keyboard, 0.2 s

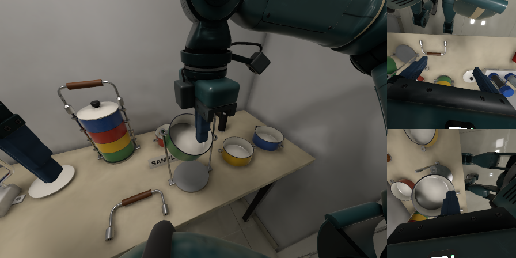R 17 174 203, 0 100 0, 41 0 -91, 0. L -236 137 82, 0 100 0, -98 0 -20, 110. Base. Camera 400, 0 61 79, 100 0 0

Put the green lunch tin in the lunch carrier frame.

R> a2 f3 s4 i2 e4 j4 z34
